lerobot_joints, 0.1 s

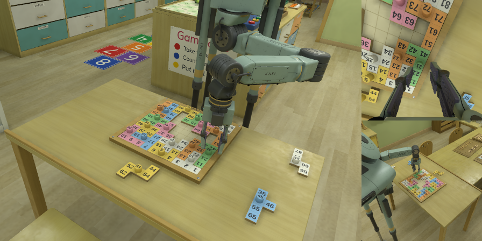R joints -63 92 83 108 86 96 124, 698 77 58, 0 0 -100, -18 98 0, 40. Torso joints 549. Base. Camera 1390 179 603, -79 -24 -56, -34 94 8
{"j1.pos": -63.1, "j2.pos": 91.9, "j3.pos": 83.1, "j4.pos": 107.8, "j5.pos": 86.0, "j6.pos": 95.9, "j7.pos": 124.4, "grip.pos": 33, "t1.pos": 549.5, "forward.pos": 0.0, "left.pos": 0.0, "turn_left.pos": 0.0}

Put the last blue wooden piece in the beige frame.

{"j1.pos": -63.4, "j2.pos": 92.4, "j3.pos": 83.6, "j4.pos": 104.7, "j5.pos": 86.0, "j6.pos": 95.5, "j7.pos": 111.3, "grip.pos": 33, "t1.pos": 549.5, "forward.pos": 0.0, "left.pos": 0.1, "turn_left.pos": 0.0}
